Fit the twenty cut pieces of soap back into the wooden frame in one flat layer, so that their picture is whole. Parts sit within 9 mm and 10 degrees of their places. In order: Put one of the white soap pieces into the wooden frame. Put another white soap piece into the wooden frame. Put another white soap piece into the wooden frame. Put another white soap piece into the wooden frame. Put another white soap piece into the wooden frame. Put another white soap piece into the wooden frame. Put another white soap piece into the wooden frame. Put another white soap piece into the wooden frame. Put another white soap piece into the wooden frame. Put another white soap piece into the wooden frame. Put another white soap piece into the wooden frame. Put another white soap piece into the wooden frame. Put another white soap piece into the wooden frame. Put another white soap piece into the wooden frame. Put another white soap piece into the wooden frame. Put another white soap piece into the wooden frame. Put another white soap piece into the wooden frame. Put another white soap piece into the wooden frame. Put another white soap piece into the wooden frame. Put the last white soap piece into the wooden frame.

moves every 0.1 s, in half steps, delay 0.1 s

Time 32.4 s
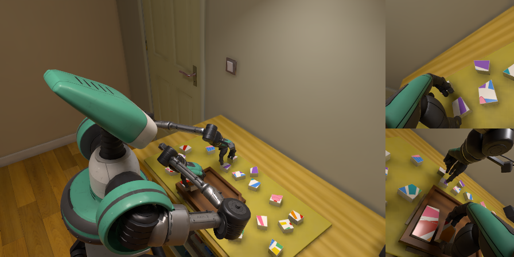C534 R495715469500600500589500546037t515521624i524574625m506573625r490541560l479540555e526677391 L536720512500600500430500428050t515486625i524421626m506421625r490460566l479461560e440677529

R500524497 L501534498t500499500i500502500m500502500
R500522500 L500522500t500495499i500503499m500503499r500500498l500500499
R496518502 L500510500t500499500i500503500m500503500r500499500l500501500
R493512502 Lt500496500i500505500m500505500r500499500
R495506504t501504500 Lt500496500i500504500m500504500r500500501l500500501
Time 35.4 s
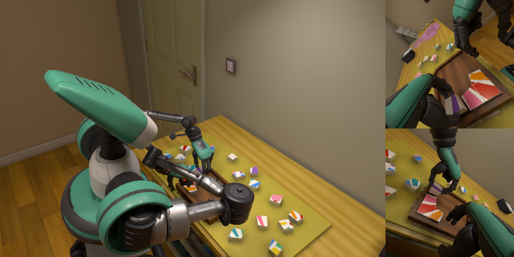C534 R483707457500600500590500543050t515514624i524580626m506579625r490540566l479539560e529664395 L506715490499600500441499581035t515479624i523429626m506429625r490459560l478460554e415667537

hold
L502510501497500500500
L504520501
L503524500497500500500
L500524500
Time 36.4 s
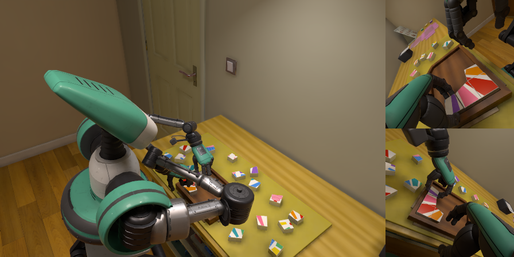C534 R483707457500600500590500543050t515514624i524580626m506579625r490540566l479539560e529664395 L505723490499600498441501581035t515479624i523429626m506429625r490459560l478460554e415669536

L498502499t500501500i500499500m500499500
Lt500501500i500499500m500498500
Lt500502500i500498500m500498500
Lt500502500i500497500m500497500
L500498500t500506500i500493500m500494500r500500501l500500501
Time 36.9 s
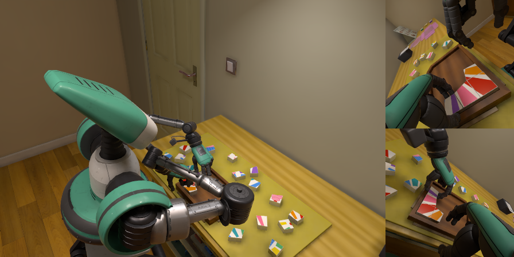C534 R483707457500600500590500543050t515514624i524580626m506579625r490540566l479539560e529664395 L505724490499600498441501581039t515481624i524427626m506427625r490459560l478460554e414669536

L500492500t500504500r500500502l500501502
L500484500i500496500r500500503l500501504
L500472500r500500503l501501504
L498462503500502500500t500501500m500499500
L485466521500508500500r500500502
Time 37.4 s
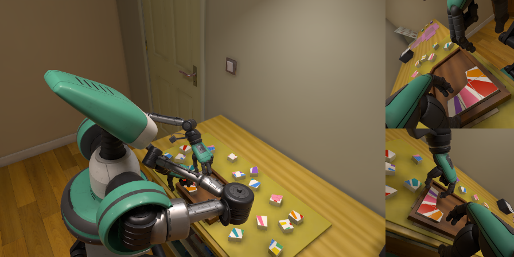C534 R483707457500600500590500543050t515514624i524580626m506579625r490540566l479539560e529664395 L505719490499600498442501581049t515485624i524421626m506421625r490459563l479461558e414669536

R499500502500498500500 L468478544500518500500l500500501
R494504518500490500500e500480507 L451488574501530498500r500500502
R489508536500478500500e501464513 L439494594501542498500r500501501
R484512555500458500500e499468512 L433494602500548500500r500501501
R481516570500442500500 L430494603502548501500
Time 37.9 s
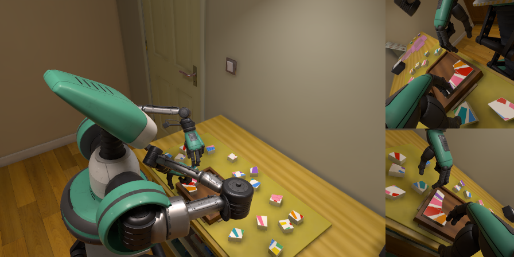C534 R482708462500600500584500554050t515514624i524580626m506579625r490540566l479539560e529660396 L493714508500600499465501594050t515486624i524421626m506420625r490459566l479461559e407663537

R481516577500434500500e499500504 L430490603502548501500
R481518577502432501500 L431488601502550501500
R478518578502434501500 L433488602502550501500
R478516578502434501500 L432490604503548500500
R480512579502432501500 L431490601503548500500e502490501
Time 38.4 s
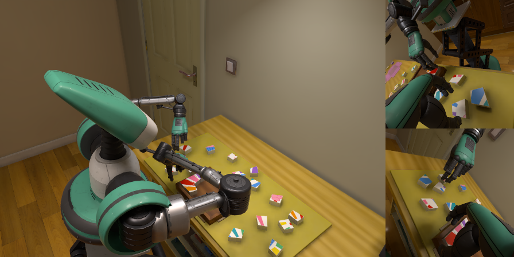C534 R476713483500600499538501592050t515514624i524580626m506579625r490540566l479539560e528659399 L475711535500600499510501600050t515486624i524421626m506420625r490460566l479461559e402659537

R480508579503432502500 L436490595502546501500e510494503
R481510577503434502500 L454492570502536501500e510498503
R481516570503438502500e474532533 L472498542503524502500e509500501
R487518552502452501500e474550523 L486498519503512502500
R493514530502468501500e481538513
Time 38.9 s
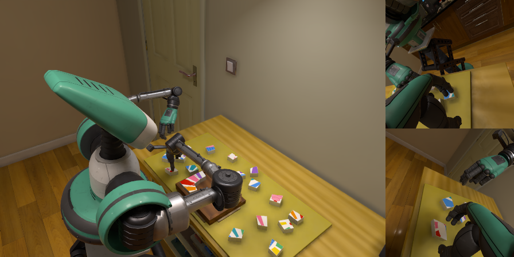C534 R470717503500600499479501598050t515514624i524580626m506579625r490540566l479539560e523661407 L462709554501600500541500591050t515486624i524421626m506420625r490460566l479461559e403658537

R496508512502484501500e492518504
Re500502500
L500500500
hold
R498502499
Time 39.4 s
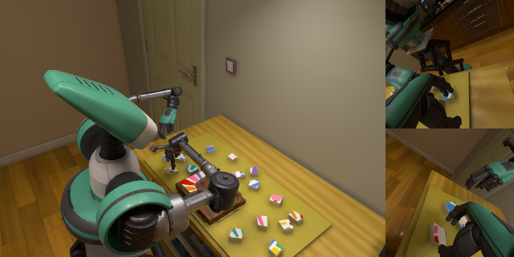C534 R470718505500600499469500595050t515514624i524580626m506579625r490540566l479539560e521665409 L462709554500600500541500591050t515486624i524421626m506420625r490460566l479461559e403658537

R497520498e495524496
R497538498t500503500i500497500m500497500e490544493
R498542499t500508500i500491500m500492500e490542493
R501536498t500501500i500497500m500498500e490534493
R500522500t500505499i499497499m500498499r500500498l500500499e494524495
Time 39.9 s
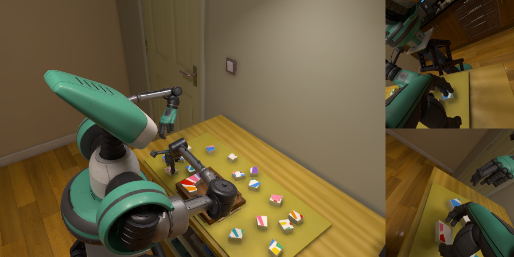C534 R469726505499600500469500595040t515519625i524574626m506574625r490540566l479539560e519672408 L462709554500600500541500591050t515486624i524421626m506420625r490460566l479461559e403658537

R500508500t500505499i499498499m500498499r500500497l500500497
hold
R500500500t500500501i500499501m500499501r500500502l500500501
Rt500501500i500500501r500500502
R498498499t500504500i500499500m500499500r500501500l500501500
